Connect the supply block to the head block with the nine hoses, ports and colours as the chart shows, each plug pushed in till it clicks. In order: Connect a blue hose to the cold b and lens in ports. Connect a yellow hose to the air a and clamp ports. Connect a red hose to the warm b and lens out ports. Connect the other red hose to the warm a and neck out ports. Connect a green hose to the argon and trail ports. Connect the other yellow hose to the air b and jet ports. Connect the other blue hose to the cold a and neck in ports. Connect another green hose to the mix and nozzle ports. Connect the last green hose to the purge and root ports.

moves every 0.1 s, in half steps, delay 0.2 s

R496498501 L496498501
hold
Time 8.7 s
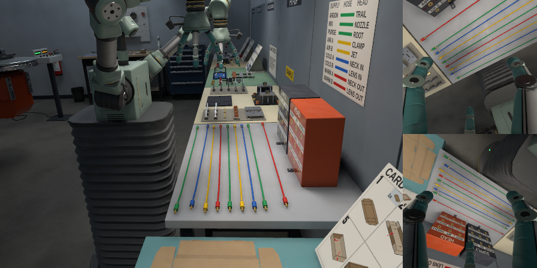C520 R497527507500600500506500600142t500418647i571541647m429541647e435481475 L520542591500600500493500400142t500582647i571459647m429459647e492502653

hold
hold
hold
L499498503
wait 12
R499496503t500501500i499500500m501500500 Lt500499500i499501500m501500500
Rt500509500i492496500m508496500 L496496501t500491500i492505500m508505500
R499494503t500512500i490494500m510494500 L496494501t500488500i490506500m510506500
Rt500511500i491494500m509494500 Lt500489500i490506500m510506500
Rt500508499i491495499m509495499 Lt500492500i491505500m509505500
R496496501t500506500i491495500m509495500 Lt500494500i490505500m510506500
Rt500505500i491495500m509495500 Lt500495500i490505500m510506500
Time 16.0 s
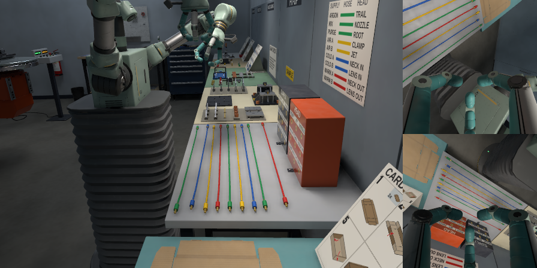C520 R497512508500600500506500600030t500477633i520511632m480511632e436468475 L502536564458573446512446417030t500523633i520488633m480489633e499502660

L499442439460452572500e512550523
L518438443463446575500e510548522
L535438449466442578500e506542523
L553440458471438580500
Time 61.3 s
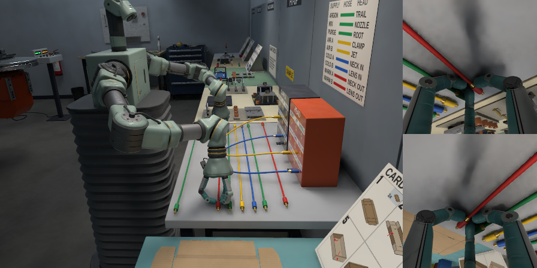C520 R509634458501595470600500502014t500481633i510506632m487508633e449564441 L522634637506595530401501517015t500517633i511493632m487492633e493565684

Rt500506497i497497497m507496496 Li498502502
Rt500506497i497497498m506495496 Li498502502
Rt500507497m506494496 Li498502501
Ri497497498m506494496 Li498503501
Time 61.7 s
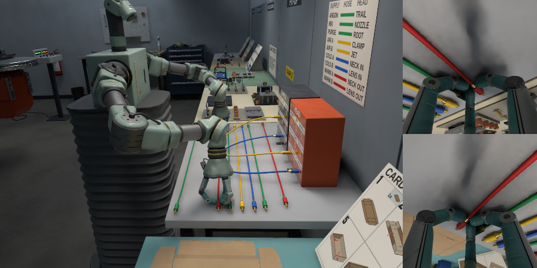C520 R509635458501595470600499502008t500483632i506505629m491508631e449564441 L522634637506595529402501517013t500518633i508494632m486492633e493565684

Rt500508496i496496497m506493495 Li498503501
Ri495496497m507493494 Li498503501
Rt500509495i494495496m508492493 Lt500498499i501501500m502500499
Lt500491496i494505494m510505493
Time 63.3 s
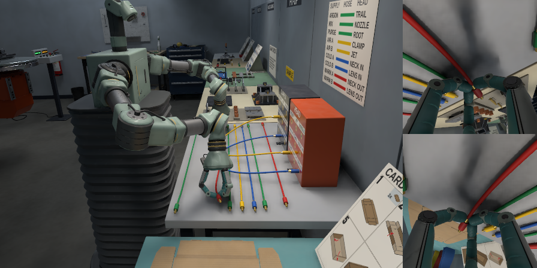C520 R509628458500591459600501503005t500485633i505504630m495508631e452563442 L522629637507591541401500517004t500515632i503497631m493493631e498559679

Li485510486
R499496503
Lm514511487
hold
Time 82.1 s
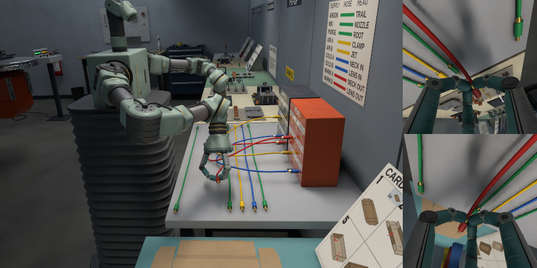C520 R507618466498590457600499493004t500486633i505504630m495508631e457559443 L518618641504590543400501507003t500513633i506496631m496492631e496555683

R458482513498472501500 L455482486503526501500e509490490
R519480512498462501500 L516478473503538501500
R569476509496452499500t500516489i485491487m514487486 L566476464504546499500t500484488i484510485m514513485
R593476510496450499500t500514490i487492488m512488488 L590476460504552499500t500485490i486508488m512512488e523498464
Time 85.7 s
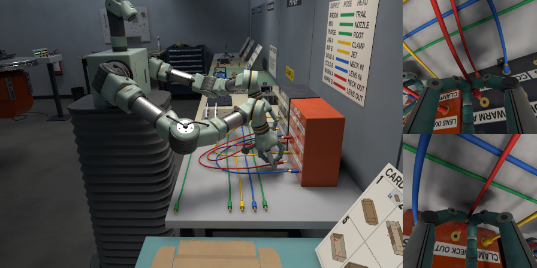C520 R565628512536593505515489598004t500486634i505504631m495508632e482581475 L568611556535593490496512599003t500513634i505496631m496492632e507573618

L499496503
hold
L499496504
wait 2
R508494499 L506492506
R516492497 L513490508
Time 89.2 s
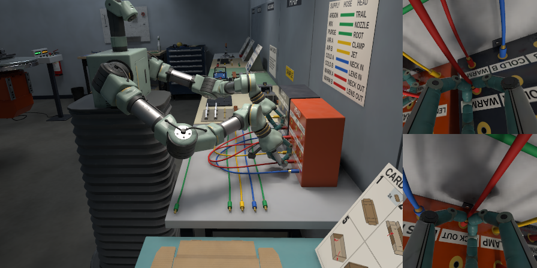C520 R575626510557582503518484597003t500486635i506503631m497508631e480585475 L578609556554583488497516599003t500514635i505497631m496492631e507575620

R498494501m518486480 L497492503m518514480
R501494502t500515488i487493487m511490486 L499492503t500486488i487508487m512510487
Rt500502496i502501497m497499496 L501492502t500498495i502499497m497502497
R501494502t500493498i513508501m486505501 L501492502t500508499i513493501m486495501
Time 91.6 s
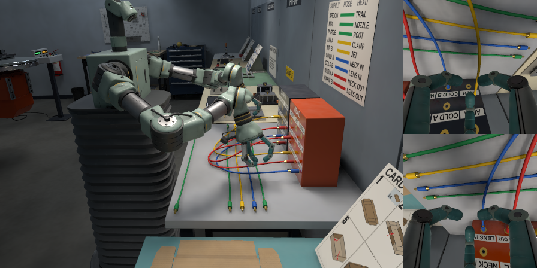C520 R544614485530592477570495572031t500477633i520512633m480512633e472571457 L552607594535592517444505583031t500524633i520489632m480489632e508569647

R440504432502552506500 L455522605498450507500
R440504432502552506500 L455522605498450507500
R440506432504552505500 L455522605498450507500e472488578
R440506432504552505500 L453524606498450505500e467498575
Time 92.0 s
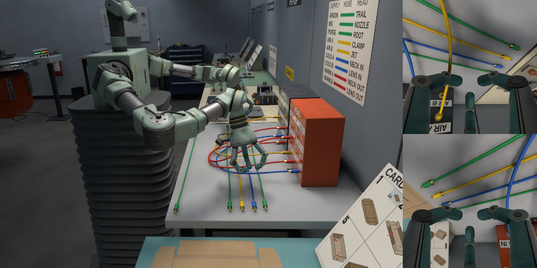C520 R536615475521594471586496550031t500477633i520512633m480512633e467568452 L545611609526593525424504565031t500524633i520489632m480489632e506565659

R442506432504552505500 L453524606498450505500
R442506432504550505500 L454524603498450505500
R446506438504546505500 L457520594498454505500
R451506445503542503500 L464518583498460505500
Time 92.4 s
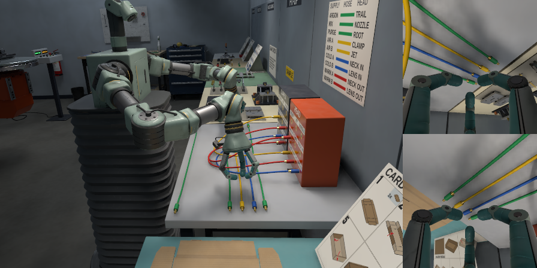C520 R527617464510595469597498526031t500477633i520512633m480512633e461565447 L538614625517594529410502544031t500524633i520489632m480489632e501563671

R461504456501532504500 L470514566497468503500
R472502468501524502500 L478510550497476503500
R483500481501514502500
L491502518
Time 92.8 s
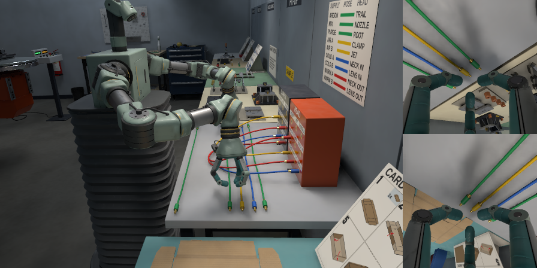C520 R520618456502595469600500505031t500477633i520512633m480512633e456562443 L533617637508595530403501524031t500524633i520489632m480489632e496562681

hold
R496498499500502500500
hold
hold
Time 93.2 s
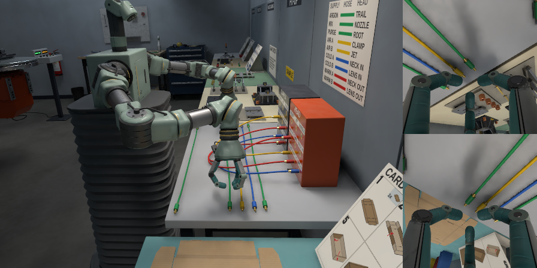C520 R518618454500595470600500500031t500477633i520512633m480512633e454562442 L532618640506595530402500520031t500524633i520489632m480489632e494562684

hold
hold
hold
R500496500 L500498500
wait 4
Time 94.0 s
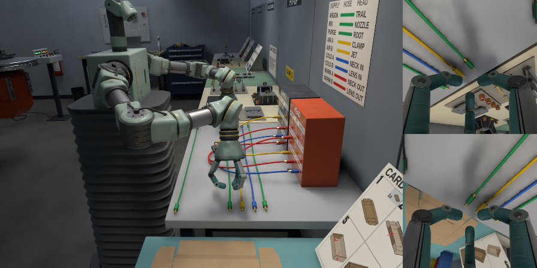C520 R518618454500595469600500500031t500477633i520512633m480512633e454562442 L532618640506595530402500520031t500524633i520489632m480489632e494562684

R498512507500498500500 L496512495500498500500
R500530511 L494530489502496499500
R499556515500496500500 L494556483e502548476
R500572517499496498500e506550517 L493572481502496499500e499562473
R500572513 L495574485500496500500
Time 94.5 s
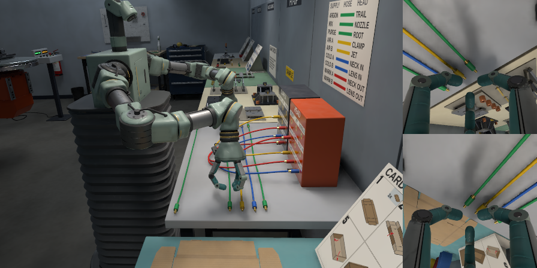C520 R518621455500595470600500501031t500477633i520512633m480512633e454562443 L532621639506595530402500519031t500524633i520489632m480489632e494563683

R499562509t500504500i496498500m504498500 L495564491t500496500i496502500m504502500
R498544505t500512500i490494500m511494500 L497546497t500488500i490506500m510506500
R497532503t500504500i496498500m505497500 L498532501t500495500i496502500m504502500
R497520503t500503500i495498500m505497499 L498520501t500496500i495502500m505502500
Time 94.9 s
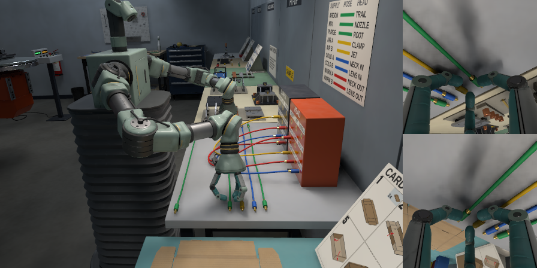C520 R519631456501595469600500502027t500479633i519511633m481511633e454569444 L531631637505595531401500517027t500522633i519489633m481489633e494571680

R499514503t500498500i495497500m501499499 L496516501t500501500i495502500m501500500
R498512501t500499500i497498501 Lt500501499i496502500m500501500
Ri497498501 Li497503501m499500500
Rt500499500i497498501 Li498503501
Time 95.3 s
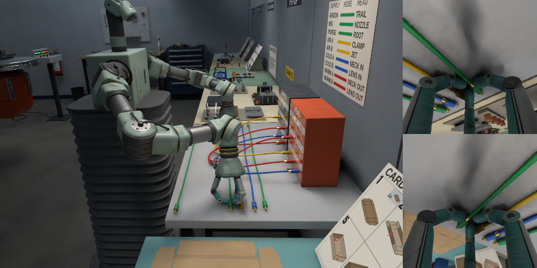C520 R519634457502595470600499502015t500483633i511507632m487508633e454571445 L531634636506595530401501517015t500516633i511492632m486491633e493574679

R496508495497500503500i497498501 Li498503501
Ri498498501 Li498503501
Ri498497501 Li498503501
Ri498498501 Li498503501
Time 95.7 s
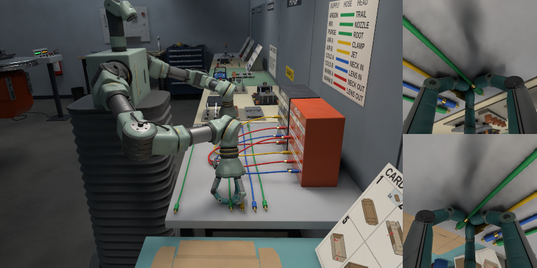C520 R519634457502595470600499502012t500482633i506505631m487508633e454571445 L531634636506595529401501517013t500518632i507494631m485491633e493574679

Ri498498501 Li498503501
Ri500499501 Li498503501
Rt500508496i494495495m509495494 Lt500493497i495505495m509505494
Rt500514492i487491487m517490487 Lt500486492i488509487m517510487
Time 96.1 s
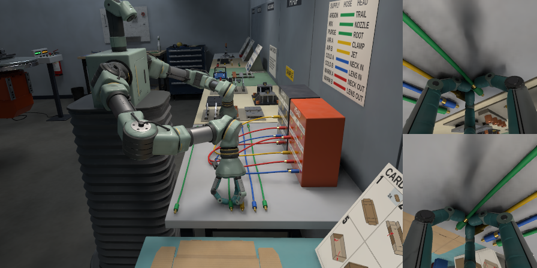C520 R519634457502595470600499503010t500481633i504504631m487508633e454571445 L531635636506595530401501517011t500518632i503496632m485491633e493574679

Rt500519487i482488479m521487480 Lt500481487i482512479m522513480
R495500498496500501500t500518488i482488481m519487482 L497500503504500501500i483512481m519512483
R496490499492500503500m518487483 L496490501509500501500
R494478502486500503500 L497478499515500501500
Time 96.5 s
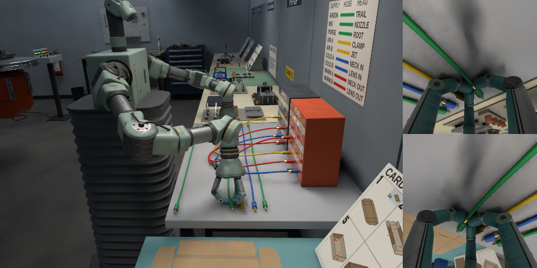C520 R519635457502595470600499502004t500484632i503503630m492507630e455571445 L531635636506595530401501517004t500515632i502497630m491493630e493574679

R496462506480500503500t500517488 L497462497519500500500t500483488i482513481
R498452507477500502500t500518487i481487480m518487482 L498452494521500499500
R498454507479500501500t500517489i482488483m517487484 L498454494518500498500t500486491i485511486m514511488
R498464507484500502500t500513492i486490488m513490489 L497464497515500499500t500487492i487510488m513510489
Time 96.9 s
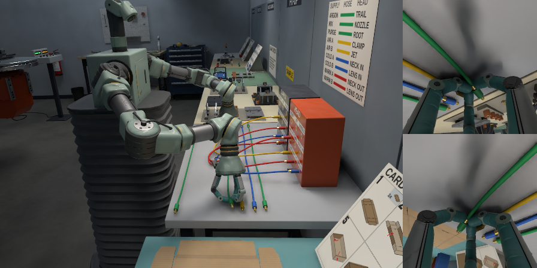C520 R519632457500593464600500502004t500485632i503503631m492507631e456571446 L531632636506593536401499517004t500515632i502497630m492493630e495572678

Ri486490487
Rt500514491m514489488 Li486510487
Lt500486491
L498496501502500499500
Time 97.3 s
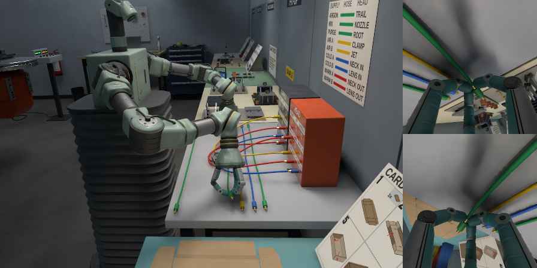C520 R519627458500590456600501502004t500485633i503503631m492507631e459568447 L531627635506590543401499517004t500515632i502497631m492493631e499565674

Ri485490486m514489487
hold
hold
R492482503500504500500 L492484501500494500500
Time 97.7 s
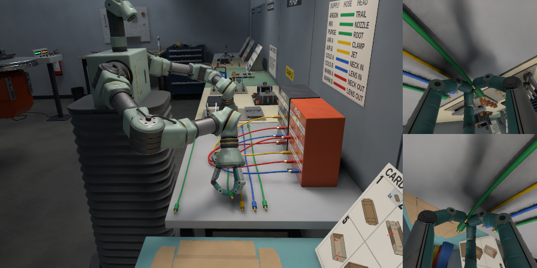C520 R519627458500590456600501502004t500485633i503503631m492507632e459568447 L531627635506590544401498517004t500515632i502497631m492493631e500564674

R483468506501510497500 L481470500499490498500
R459454510501516497500 L458456500497484499500e504458511
R432448511501516497500 L430450501497482497500e500454517
R403456513501514497500 L401458503
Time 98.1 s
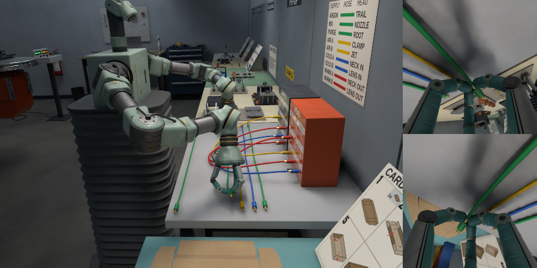C520 R518625458499590456600501500004t500485633i503503632m492507632e459567446 L530625635505590544401499514004t500515632i502497631m492493631e500563674

R381466510502508499500t500516489i483489483m516488485 L379468507
R366478511t500518488i482488481m518487483 L365478509498496501500t500485490i484511484m515511486
R367482513503500501500t500519486i480487478m519486480 L366484511498500501500t500483488i482512481m517512483e489474523
R406482516501488502500 L406482504499512503500t500482487i481513479m519513481e495484510
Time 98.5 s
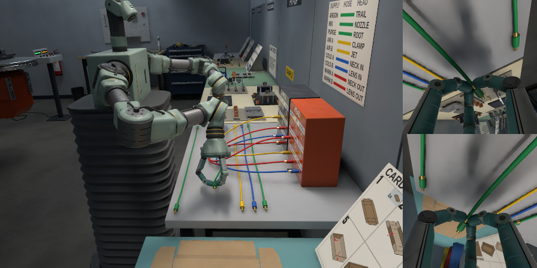C520 R504619460498590457600499493004t500485633i503503631m493507632e453561441 L516619635504590543400501508004t500515632i502497631m492493631e500555677

R461478520500474500500 L460480495501526502500t500482487
R526476525498460501500 L524476485503538501500
R574476525496452499500t500516489i483488483m516488485 L573476478504546501500t500485490i484511484m515511486
R604474525496450499500t500514490i485489486m514489487 L601474475504550499500t500487491i486510486m513510488
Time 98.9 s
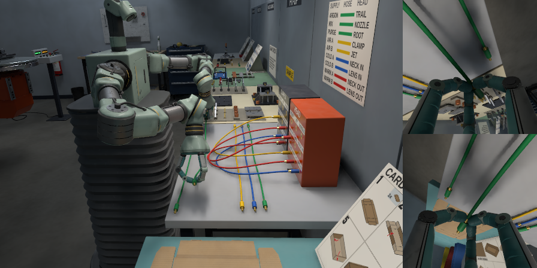C520 R491616462501590457600499500004t500485633i503503632m493507632e443556437 L503616635507590542401500514003t500514632i502497631m492493631e498552680

R615474525496448499500e564532532 L612474475504552499500
R616472529497448499500 L611472473503554497500e509516482
R613474532497446497500 L610470474503554497500e507518485
R609476533497446497500 L604464471502554495500t500485490i484512484m516511486e507514485
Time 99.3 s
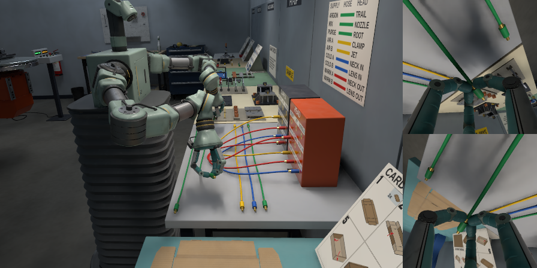C520 R507613465512590457597500525004t500485633i502503632m493507632e449559440 L518613632517590541408500539003t500514632i502497631m492493631e500552677

R606476537499446496500t500515490i484489485m515488486 L603462468501554496500i485511485m515511487
R602478542499446496500 L598458465501554496500t500486490
R597480546501446496500 L594456465499554496500t500486491i485511486m514511488
R592480550500446494500i484489484 L589452464499554496500t500485489i484512483m516512485
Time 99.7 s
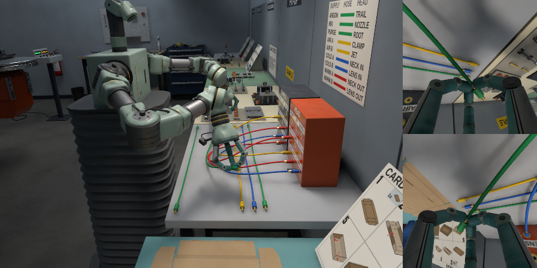C520 R524610470524589461586499551004t500485633i502503632m493507632e458564445 L534608627529589535422501562003t500514633i502497631m492493632e501554675

R589480553502448493500i485489485 L584450462496554495500t500485490i485511485m515511486
R586480557502448495500 L581448459496554495500t500483488i483512482m517512484e506544468
R583482560505448496500 L576448458495552498500t500485490i485511484m515511486e506546464
R577484566506446498500 L571452454496552499500i485511485m514511487e509540459
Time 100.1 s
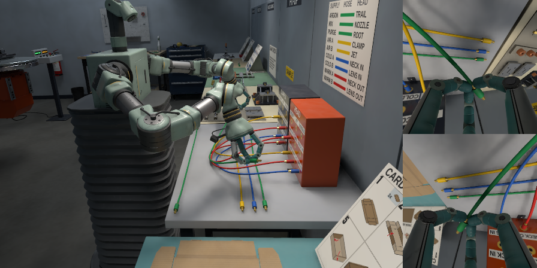C520 R538607477535589470569497572004t500485633i502503632m493507632e464568450 L549602621538589525442502581003t500514633i502497632m492493632e502559672

R570486573506448500500 L563456450494552502500t500484489i484512483m516512485
R563490582507448502500 L554462443493554505500t500485490i485511484m515511486
R555490591508450506500 L544464438492554507500t500486491i485511486m514510488
R546492600510452509500 L534470433491552510500
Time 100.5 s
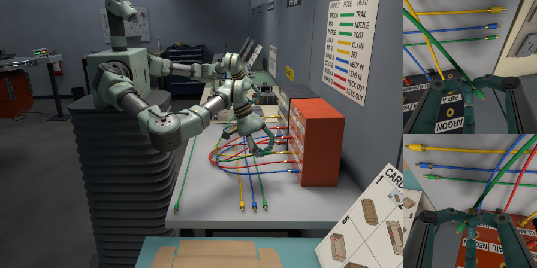C520 R550606487541589483548495588004t500485633i502503632m492507632e471570456 L560595613543589512465505594003t500514633i502497632m492493632e503564667

R541494604510454511500 L528476431491550512500
R540506596510458511500 L527492433494544513500m514511487
R540522583510464509500 L530508441493538511500t500485490
R538530559506476506500 L529522456496526508500
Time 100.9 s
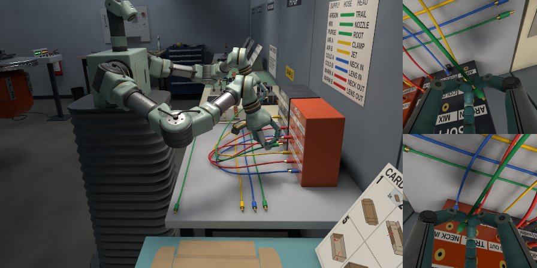C520 R558605502539592497525492596004t500485633i502503632m492507632e478571464 L566591603539592497491508599003t500515633i502497632m492493632e506565660

R530532536 L526528472
R519524517503494501500 L517522488i485511485
hold
hold
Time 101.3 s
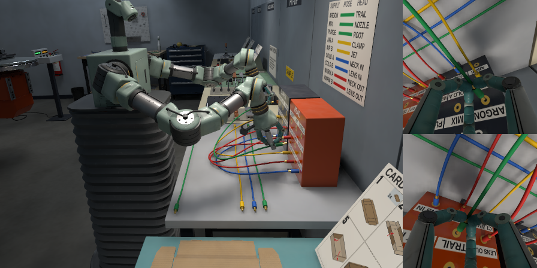C520 R564610511536593505513489599004t500485633i502503632m492507632e484573472 L570594596534594490504509599003t500515633i502497632m492493632e508567652

hold
R497498503
hold
hold
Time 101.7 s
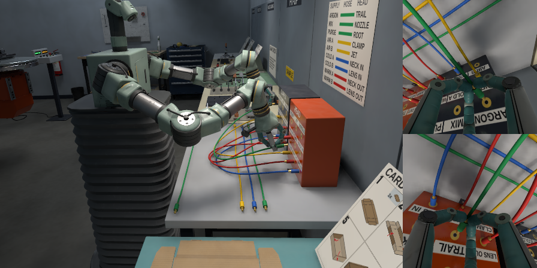C520 R564611512536593506512489599004t500485633i502503632m492507632e485574473 L571596596534593490504509599003t500515633i502497632m492493632e508568650

hold
R508496499 L504494501
R518498498 L512490498500502500500
R527498499 L520492497
R530498500 L525494498
R526500501 L523500498
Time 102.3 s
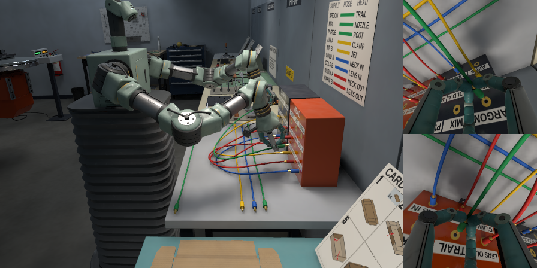C520 R566611511535593506512489599004t500485633i502503632m492507632e485574474 L572595595534593490505509599003t500515633i501497632m492493632e508568650

R522500501 L520500497
R518500502 L516500497
R515498501499500498500 L514498497499500498500e504504475
R511494500498502494500 L509494501500500494500
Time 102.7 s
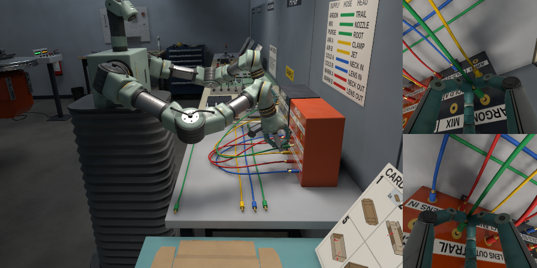C520 R570612512535593506512489599004t500485633i502503632m492507632e488573477 L576596595534594489505509599003t500515633i501497632m492493632e509567647

R506488500499502490500 L505488502499500490500
R504484501499504485500i484489484 L504482505499502485500t500484489i484511484m516511486
R506480498500504481500t500517488i482488482m517487483 L506480504500502483500t500483487i482512481m517512483
R508484499499506479500t500519486i481487479m519486481 L510482505500502481500t500481486i481513479m519513481
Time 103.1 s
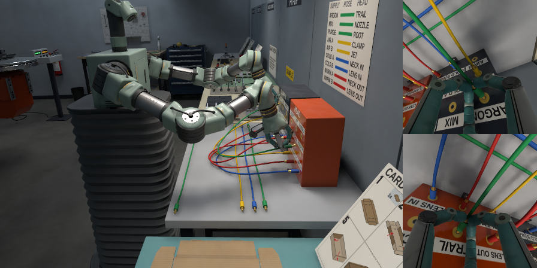C520 R572612511538592506512489599004t500485633i502503632m493507632e488574478 L577595595536593489506509599003t500515633i501497632m492493632e509568645

R510486499498506477500i480486477m520486479 L512484504499500479500t500480485i480514477m520514479
R513488500498504475500 L514488504498500477500m520514480
R513490500500502475500t500520485 L513490502498500477500
R523490498499502479500 L523490500500500481500
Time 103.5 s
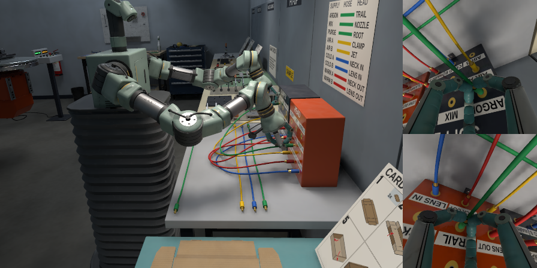C520 R573610511547588504514488598003t500485633i502503632m493507632e486575476 L578594595544589489507509599003t500514633i501497632m492493632e508569647

R533492497 L534492501
R533492497499502490500 L536492500
R529492498500500494500
R521492499 L523492500
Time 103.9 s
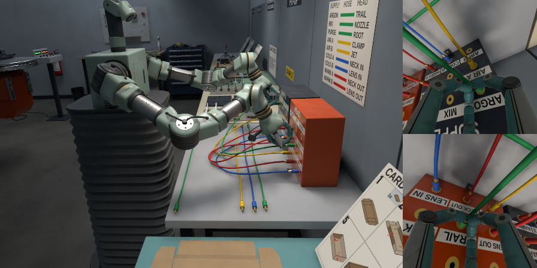C520 R575610511554584503514487598003t500485634i502503632m494507632e484578475 L580593595551585489508509599002t500514633i502497632m492493632e507572648

R517492500 L519492500
R508492499 L511494500
R500492500 L504494501
R496492501 L500494500
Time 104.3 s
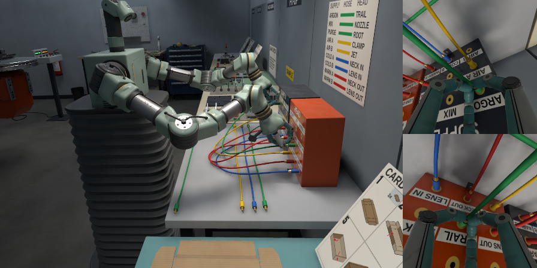C520 R575610511555583503514487598003t500485634i502503632m494507632e485578476 L580593595551585489508509599002t500514633i502497632m492493632e507572648

R494492502 L496494501
Ri479487478
hold
R496492501
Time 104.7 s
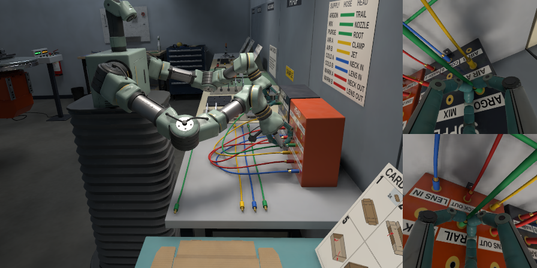C520 R575610511556583503514487598003t500485634i502503632m494507632e484579475 L580593595552585489508509599002t500514633i502497632m492493632e507572649

hold
Rm519485479
hold
Rt500520485m519486480 Li480513478m519513480
Rt500514490i487491486m512490487 Lt500487490i488509486m513510487
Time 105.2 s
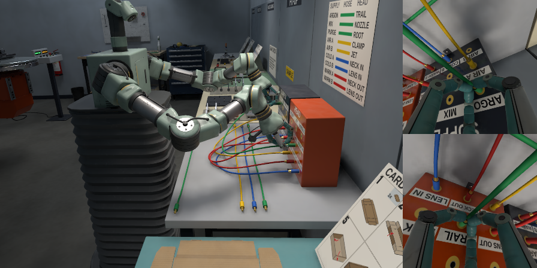C520 R575610511556583503514487598003t500485634i502503632m494507632e483579474 L580593595552585489508509599002t500514633i502497632m492493632e507572650

R498494501t500502497i504501496m498498496 L498492501t500499496i505499496m499502496
R501494502t500494498i516508500m488504500 Lt500508499i517492500m489496500
Rt500492499i519509501m487504501 L500492500t500509501i520491501m488495501
Rt500492499i518509502m488504502 Lt500509502i520491503
R496496501t500496500i508504501 L497496503t500505501i508496502
